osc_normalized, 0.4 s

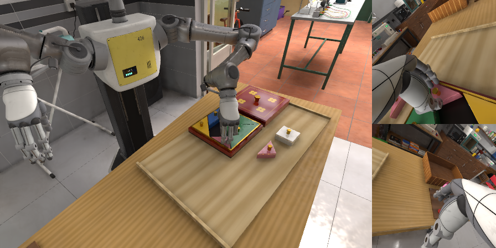R 414 -456 242, 0 0 -100, 93 -37 0, 104, tips 9 -10 133, 25 112 135, 6 113 135, -11 113 131. L 617 43 58, 2 -5 -100, -79 61 -4, 33, tips 14 -25 134, 26 -75 135, 7 -74 135, -11 -44 71. Camera 976 -447 609, -59 50 -63, 67 74 -5

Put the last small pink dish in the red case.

[0.000, 0.000, 0.000, 0.000, 0.000, 0.000, -1.00, 0.000, 0.000, 0.000, 0.000, 0.000, 0.000, 0.000, 0.000, 0.000, 0.000, 0.000, 0.000, 0.116, 0.062, 0.172, 0.001, 0.001, -0.027, 0.41, -0.001, -0.006, 0.001, 0.000, 0.000, 0.000, 0.000, 0.000, 0.000, 0.000, 0.000, 0.000]
